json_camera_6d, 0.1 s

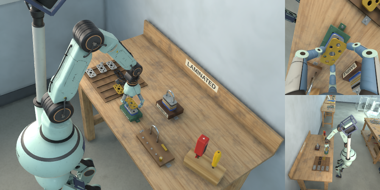R -60 42 1687, -5 70 71, 84 -36 41, 67, tips 0 -29 146, 42 24 146, -41 25 147. Base. Camera 1317, 5 -70 -71
{"arm": {"position": [-0.060, 0.042, 1.687], "rotation": [-0.541, -0.619, 0.569, 0.839, -0.356, 0.411], "gripper": 0.067, "thumb": [0.000, -0.029, 0.146], "index": [0.042, 0.024, 0.146], "middle": [-0.041, 0.025, 0.147]}, "base": [0.000, 0.000, 0.000]}

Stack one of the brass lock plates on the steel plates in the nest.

{"arm": {"position": [-0.060, 0.046, 1.691], "rotation": [-0.530, -0.623, 0.575, 0.846, -0.348, 0.403], "gripper": 0.053, "thumb": [0.000, -0.020, 0.143], "index": [0.038, 0.018, 0.146], "middle": [-0.036, 0.019, 0.146]}, "base": [0.000, 0.000, 0.000]}
